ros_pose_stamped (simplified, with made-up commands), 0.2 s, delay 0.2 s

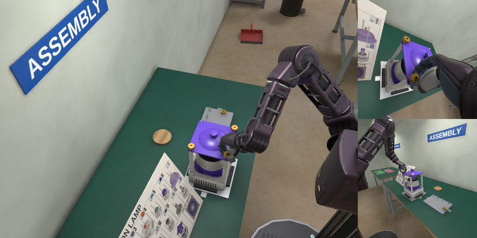R 432 -11 256, -1 1 -100, 76 -65 -1, 18, tips 12 23 104, 20 53 105, 5 53 105, -8 35 48, -18 33 43. Base. Camera 371 609 1124, 24 -62 -74, -95 -32 -3
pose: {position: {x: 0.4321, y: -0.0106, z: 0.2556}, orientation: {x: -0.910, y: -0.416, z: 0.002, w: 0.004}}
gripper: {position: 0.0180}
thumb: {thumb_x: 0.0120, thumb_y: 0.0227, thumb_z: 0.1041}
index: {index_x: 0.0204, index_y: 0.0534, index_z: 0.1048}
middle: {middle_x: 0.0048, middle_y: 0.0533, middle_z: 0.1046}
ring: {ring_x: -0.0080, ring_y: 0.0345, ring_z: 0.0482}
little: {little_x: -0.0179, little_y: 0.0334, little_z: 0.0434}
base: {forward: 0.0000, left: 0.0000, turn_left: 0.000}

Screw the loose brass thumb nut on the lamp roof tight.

pose: {position: {x: 0.4337, y: -0.0096, z: 0.2567}, orientation: {x: -0.904, y: -0.427, z: 0.001, w: 0.000}}
gripper: {position: 0.0252}
thumb: {thumb_x: 0.0116, thumb_y: 0.0185, thumb_z: 0.1043}
index: {index_x: 0.0210, index_y: 0.0580, index_z: 0.1049}
middle: {middle_x: 0.0048, middle_y: 0.0580, middle_z: 0.1048}
ring: {ring_x: -0.0080, ring_y: 0.0340, ring_z: 0.0484}
little: {little_x: -0.0180, little_y: 0.0329, little_z: 0.0433}
base: {forward: 0.0002, left: 0.0001, turn_left: 0.000}
